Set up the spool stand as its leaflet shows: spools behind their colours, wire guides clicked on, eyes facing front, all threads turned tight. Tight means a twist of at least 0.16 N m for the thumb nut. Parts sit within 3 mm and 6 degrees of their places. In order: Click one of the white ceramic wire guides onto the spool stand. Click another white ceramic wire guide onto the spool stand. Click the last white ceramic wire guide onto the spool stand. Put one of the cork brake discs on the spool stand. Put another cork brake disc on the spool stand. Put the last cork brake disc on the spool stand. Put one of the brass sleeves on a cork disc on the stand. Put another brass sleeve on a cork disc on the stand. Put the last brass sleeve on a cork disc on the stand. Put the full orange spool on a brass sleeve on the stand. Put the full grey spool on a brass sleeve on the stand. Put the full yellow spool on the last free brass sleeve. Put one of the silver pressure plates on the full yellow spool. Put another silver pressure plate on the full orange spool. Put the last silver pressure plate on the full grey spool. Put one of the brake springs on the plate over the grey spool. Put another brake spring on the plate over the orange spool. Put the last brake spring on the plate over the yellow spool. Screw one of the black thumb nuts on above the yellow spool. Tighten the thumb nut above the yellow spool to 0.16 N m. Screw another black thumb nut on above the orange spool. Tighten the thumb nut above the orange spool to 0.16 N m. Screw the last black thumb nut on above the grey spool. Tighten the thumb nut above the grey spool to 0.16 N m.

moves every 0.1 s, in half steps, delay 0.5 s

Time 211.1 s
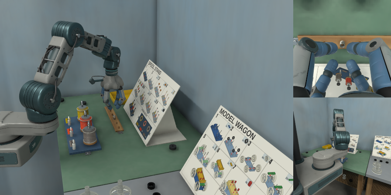C522 R457658617500600500546500589031t500475657i525500658m500525657r475500658e423559563

R500536500
R498518500
hold
R500500500
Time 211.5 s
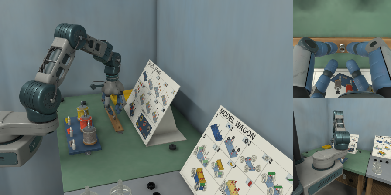C522 R457667618500600500546500589031t500475657i525500658m500525657r475500658e424562566

hold
Rt500505501i494500500m500495501r507500500
Rt500511501i487500500m500489501r513500500
Rt500512500m500488500r512500500
